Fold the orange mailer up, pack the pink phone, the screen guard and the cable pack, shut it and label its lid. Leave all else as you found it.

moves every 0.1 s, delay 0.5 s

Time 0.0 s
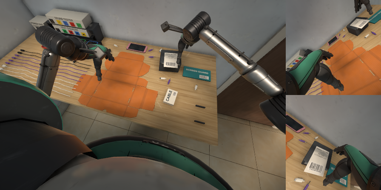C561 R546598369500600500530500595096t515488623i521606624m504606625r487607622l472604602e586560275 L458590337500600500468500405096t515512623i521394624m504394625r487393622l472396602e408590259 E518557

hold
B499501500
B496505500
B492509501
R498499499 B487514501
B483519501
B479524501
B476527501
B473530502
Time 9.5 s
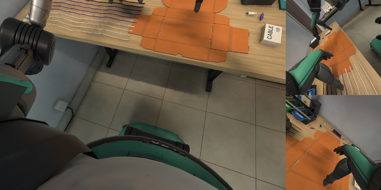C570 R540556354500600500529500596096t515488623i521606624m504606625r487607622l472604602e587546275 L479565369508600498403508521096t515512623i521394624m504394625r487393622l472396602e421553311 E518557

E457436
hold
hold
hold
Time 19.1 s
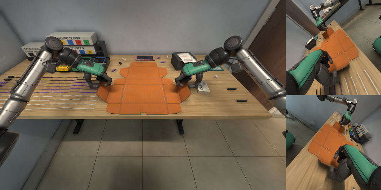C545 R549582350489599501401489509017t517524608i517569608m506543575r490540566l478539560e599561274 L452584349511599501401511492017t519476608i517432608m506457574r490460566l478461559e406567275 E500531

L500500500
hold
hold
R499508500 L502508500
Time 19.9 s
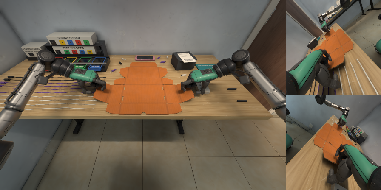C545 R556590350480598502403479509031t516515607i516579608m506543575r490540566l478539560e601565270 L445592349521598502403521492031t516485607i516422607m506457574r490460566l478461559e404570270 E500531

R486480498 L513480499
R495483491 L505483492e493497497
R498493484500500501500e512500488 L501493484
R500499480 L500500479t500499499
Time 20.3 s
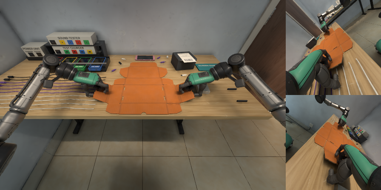C545 R553595350480598502403480509031t516515607i516579608m506543575r490540566l478539560e600567269 L449596349521598502403521492031t516485607i516422607m506457574r490460566l478461559e405572270 E500531

R500501481 L500501481
R501511487t500501500 L499511488
R505519495 L494519496
R518515499 L483515500
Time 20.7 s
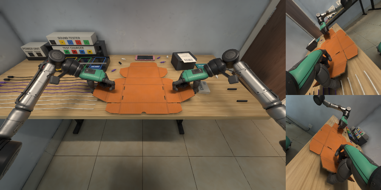C545 R546589348480598502402480509031t516515607i516579608m506543575r490540566l478539560e599566270 L456591348521598502403521492031t516485607i516422607m506457574r490460566l478461559e406572271 E500531

R528504500 L473504500
R522498499t500499500 L478498500
R509499499 L491498499t500501500
hold
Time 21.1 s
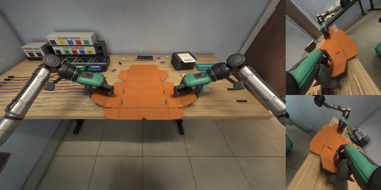C545 R546591342479598502403479509031t516515607i516579608m506543575r490540566l478539560e604568264 L455592341521598502403521492030t516484607i516422607m506457574r490460566l478461559e402575265 E500531

hold
hold
R502477502t500503500i500497500 L498477502t500498499i500503500
R503458508500501499500t501508499i501492500 L497458507500499501500t501492499i501508500
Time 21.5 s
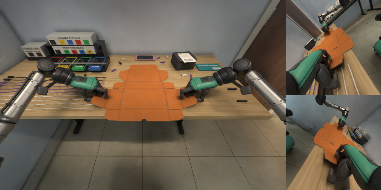C545 R554594341479598502403479509030t516516607i516579608m506544575r490540566l478539560e606568262 L447596341521598502403521492029t516484607i516422607m506457574r490460566l478461559e400574262 E500531

R494463525500503497500t501512499i501488500 L506464524500497503500t501488500i501512501
R481486541499504495500t501511500i501489500 L519486540499496505500t500493500i500503500
R474498551499505493500t500502499i500497498m500500499r500500499l500500499 L527498550498495506500t500496499i500503499m500500499r500500499l501500499
R474503552499506493500t499494500i500498500r500501500 L528502551499495506500t499505500i500502500m500500501r500500501l501500500
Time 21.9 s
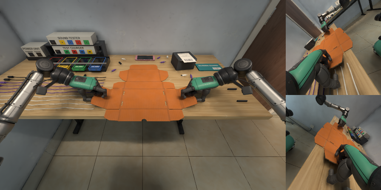C545 R555594341479598502403479509031t516515607i516579608m506544575r490540566l478539560e606568262 L447596340521598502403521492030t516484607i516422607m506457574r490460566l478461559e399574262 E500531

R477514542500505494500t500499500i500499500r500501500l501500500 L524514541500495506500t501500500i501505500m500500501
R482525529501503496500i500498501 L518525529501496505500m500500501r500500501
R490521515501502497500m500500501 L510521515t501497500
R497509506t501504500r500499500 L504509506t500496500i500501500
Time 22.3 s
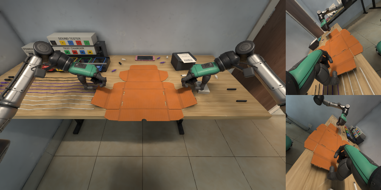C545 R552582351482598502402482512015t517526606i517568608m506544575r490540566l478539560e600562273 L450584350517598502402517489016t517475607i517431608m506457574r490460566l478461559e404568273 E500531

Rt500506498i501493497m500500499r500500499l500500499 Lt500495498i501506498m500500498r500500499l500500499
Rt500501500i500499500m500501500r500499500l499500500 Lt500499500i500501500m500500499l500501500
R500502500t500502499i500497499m500500499r500500499l500500499 L500502499t500498499i500503499
R499511500t500499501i499503502m500500501r500500501l500500501 L501511500t500500501i499497501m500500501l500500501
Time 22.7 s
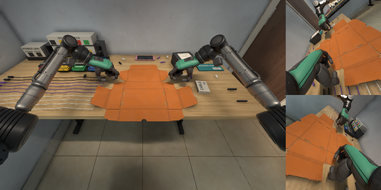C545 R543587368490600501402490518015t517525607i517566608m506543574r490541566l479539560e585556285 L459589367510600501402510482015t517475606i518434608m506457575r490460566l479461559e418560285 E500531

R498520500 L503521501r500500501
R498520500 L503521501
R498514500i500501500 L502514501
R492506500 L508505500
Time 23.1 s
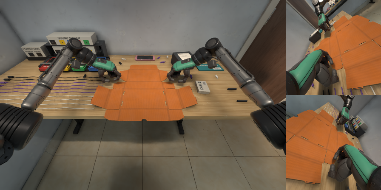C545 R542589369492600501402492519008t517530606i518562606m506543573r490540566l479539559e583556286 L460591368509600502402509482008t517471605i518438607m506457573r490460566l479461559e420560286 E500531

R486502499i500501500r500500499 L514501499
R487499500 L513498500
R492496500 L508495500
R493493500t501502498e502496501 L507492500
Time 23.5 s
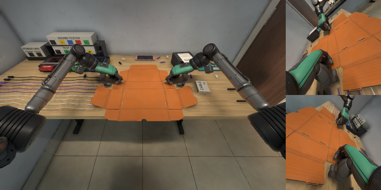C545 R542596369492600501402492520010t517529607i517565608m506543574r490540567l478539560e582559285 L461597368509600502402509482010t517471606i518435607m506457574r490460566l479461560e421562285 E500531

R493490500 L506489500t501497497
R493485500t502505496 L507485499t501496496
R492483499t502506495 L507483499t501495495
R490482500500502501500t502507495 L509483500500497499500t502494495
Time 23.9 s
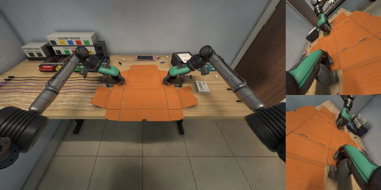C545 R539597370492600502402492520012t517527608i518565607m506543574r490540566l478539560e581559286 L464598369508600502402509481012t517473608i518435607m506457574r490460566l479461560e422562286 E500531

R488484500500505501500 L511484501500495499500t502494496
R485486501500507501500t502507496 L514486501500493500500t502494497
R482489501500509501500t501506498 L516488501500491500500
R479493502501510501500 L519493501500490498500t501496500
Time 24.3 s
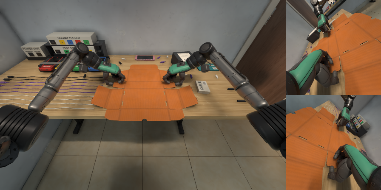C545 R538594369492600501402492520014t516525609i518565608m506543574r490540566l478539560e581557286 L464595369508600502402509482014t517475609i517435607m506457574r490460566l479461560e422561286 E500531

R477499502501510502500t500503501 L521499501500490497500
R476504502501510503500t500501502 L523504502501490497500t500499502e500510495
R477509502501511504500t500499504 L523508503501489497500t500501503
R479512503501511504500t499496505 L521511503501489497500t499504505
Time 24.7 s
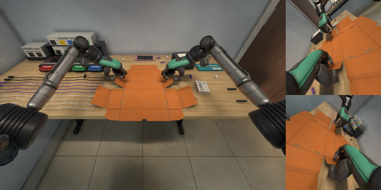C545 R535586370491600502404491525011t518529604i518565608m506543574r490540566l478539560e582556287 L468587369509600503403509476010t517471604i517435607m506457574r490460566l479461560e422561287 E500531

R481511503501511503500t499495505 L519511503501489496500t499505505
R482507501502510503500t499496503 L517507501502490497500t499504503
R484508499503509503500t499497502 L515509499502491497500t500503502
R487512499502505503500t499498502 L513512499502495497500
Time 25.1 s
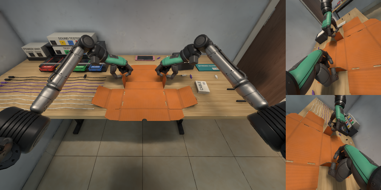C545 R526583371489599505408488538005t519535601i518565608m506543574r490540566l478539560e582559286 L477585370511599505408513463005t519466601i517435607m506457574r490460566l479461560e423563286 E500531

R490513500502502503500 L510514500502498497500
R492514500 L507513501
R494512500 L505512500
R497508500t500500499 L503507500
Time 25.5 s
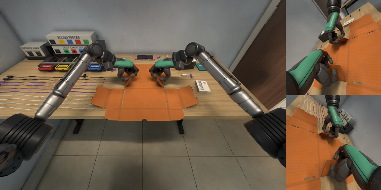C545 R518587371486599508416484551009t518530606i518565608m506543574r490540566l478539560e581563283 L485589370515599509416517449009t517470607i517435607m506457574r490460566l479461560e423568283 E500531

Lt500500499
Rt501500499 L501502500
Rt501500500
R500499500t501497500i499503500 L499498500t500503500i500497500
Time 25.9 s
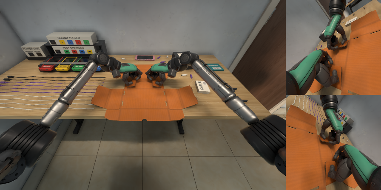C545 R513592371483598512419479555012t517528608i518565608m506543574r490540566l478539560e581567282 L489594370518598512419521446011t518472608i517435607m506457574r490460566l479461560e425572281 E500531

R504486500t500492500i499509500 L495484500t499508499i499492500
R509470500t498484503i498514501 L490468500t497515501i498487500
R518460499499496498500t498480508i498516509e510479507 L482458496499502502500t498514501
R522461496498492496500t498484514i498517517 L478459490498502503500t499507501
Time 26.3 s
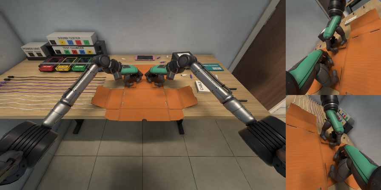C545 R512594372483598512419479555011t516528606i518565608m506543574r490540566l478539560e580568282 L490595370518598512419521446011t517472607i517435607m506457574r490460566l479461560e425573281 E500531

R516472489497485493500t501484515i500514515 L487473475499492502500t501500500
R505486480496479491500t501485510i500515508 L500490460501480500500
R497495474496476490500t503485503i501512501 L509501451502474498500
R493498472497476489500t499491499i500511498 L513502450503473497500
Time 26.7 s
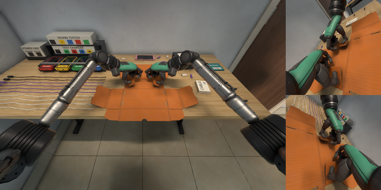C545 R514588371483598512419479555023t516521607i517573608m506543574r490540566l478539560e581566282 L488589370518598512419521446022t516479606i517427608m506457574r490460566l479461560e424571281 E500531

R492500472497476489500t499494498 L514504450503473497500
R493500474497477491500t498497499 L514506450503472498500
R496500483497485494500 L514512449504473498500
L515518448506474498500
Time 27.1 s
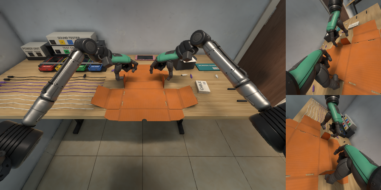C545 R520577368488599507410487542052t516501623i515592625m506543574r490540566l478539560e583558285 L483578363514598512422518440031t516485607i516421608m506457574r490460566l479461560e415571277 E500531

R499500499 L515524447507475498500
L514525450507477499500
L509517468504485500500
L504507488
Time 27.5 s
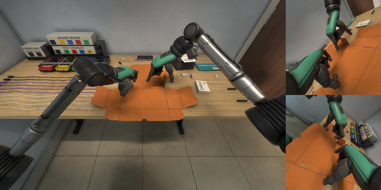C545 R518577356503600501400502509069t516489623i515602625m506543574r490540566l478539560e579555288 L487579343511597522452525416030t516484607i516421608m506457574r490460566l479461560e411581266 E500531

R500500500 L501502499
hold
hold
hold
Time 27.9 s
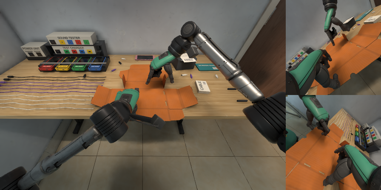C545 R518577353506600500400506500070t515488623i515602625m506543574r490540566l478539560e578554289 L493588320504594535490535407030t516484607i516421608m506457574r490460566l479461560e417592255 E500531

hold
hold
hold
hold
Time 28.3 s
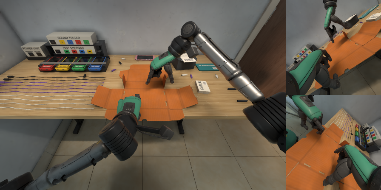C545 R518577353506600500400506500070t515487623i515602625m506543574r490540566l478539560e579554289 L494589317502593536495536407030t516484607i516421608m506457574r490460566l479461560e419593253 E500531

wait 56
R500512499
R500524499
R501531499
R501528499 L500502500
R501524499 L500513500
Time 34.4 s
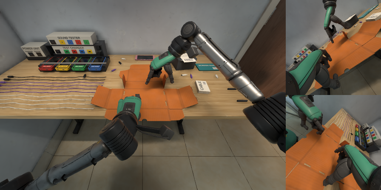C545 R518577353506600500400506500071t515487623i515604624m506543574r490540566l478539560e578554289 L494589317502593536495536407030t516484607i516421608m506457574r490460566l479461560e419593254 E500531

R500519499 L500525500
R500516499 L500525505e491499492
R500514500 L500516511
R500515500500500499500 L500502515499500500500
